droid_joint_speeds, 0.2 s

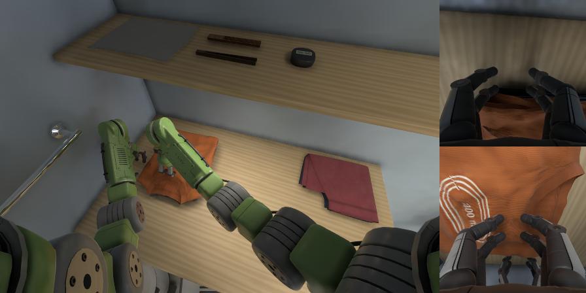R joints -44 37 7 59 140 120 18, 495 205 98, 6 8 -100, -96 26 -3, 27, tips 18 -22 147, 18 21 147, -18 21 147, -18 -21 147. L joints 21 7 37 56 136 122 -79, 526 384 50, 2 5 -100, 97 -26 0, 52, tips 19 34 146, 18 -34 147, -18 -33 147, -18 34 147. Torso joints 738. Base. Head 0 54. Camera 107 2 795, 58 0 -81, 0 -100 0

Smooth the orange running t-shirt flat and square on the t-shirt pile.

[-0.02, 0.29, -0.14, -0.26, 0.19, -0.29, 0.18, 0.54, 0.000, -0.056, 0.000, 0.000, 0.055, 0.000, 0.000, 0.057, 0.000, 0.000, -0.057, 0.000, 0.00, 0.00, 0.00, 0.00, 0.00, 0.00, 0.00, 0.59, 0.000, 0.000, 0.000, 0.000, 0.000, 0.000, 0.000, 0.000, 0.000, 0.000, 0.000, 0.000, 0.000, 0.000, 0.000, 0.00, 0.00, 0.00]
